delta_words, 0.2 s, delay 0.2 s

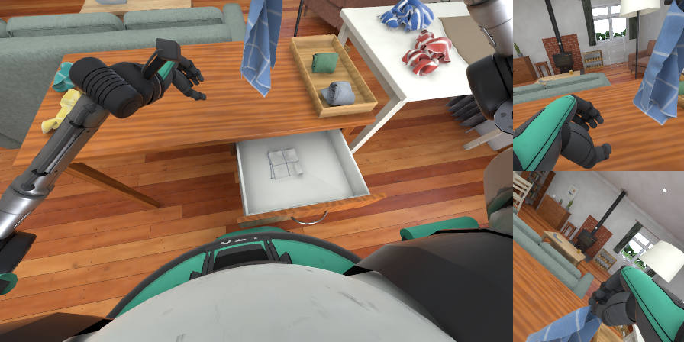R 21 110 475, -17 90 41, -33 -45 83, 0, tips 14 41 124, 23 48 125, 4 50 126, -13 47 122, -27 49 109. L -138 307 377, 44 83 34, 27 24 -93, 34, tips 15 -22 124, 21 -71 125, 4 -72 125, -13 -73 121, -28 -74 109. Base. Head -10 58. Camera 1274, 2 91 42, 100 -2 0

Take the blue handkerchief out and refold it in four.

R right 3 up 1 away 4 cw 7 open 1t503518493i497489495m501493496r500501500l500500500 L right 13 up 9 away 5 tipaway 3 ccw 9 tipright 10 open 1t500500500i500500500m500499500l500500500 B500500500
